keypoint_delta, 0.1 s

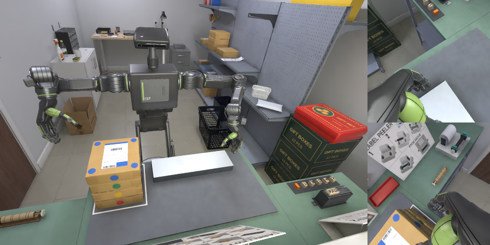R -434 459 558, 71 68 -17, -67 59 -45, 80, tips 15 -1 124, 21 94 125, 4 95 125, -13 95 121, -27 96 107. L 298 685 757, -46 82 -35, -86 -51 -6, 71, tips 15 1 124, 21 -86 126, 4 -85 125, -13 -93 122, -28 -96 107. Base. Camera 1612, 4 57 82, 100 -6 0

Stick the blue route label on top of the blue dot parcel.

R500500500498503498504497502t500500500i500500500m500500500r500500500l500500500 L506448502492495499506504500t500500501i500492499m500491500r500499500l500501500 B500500500
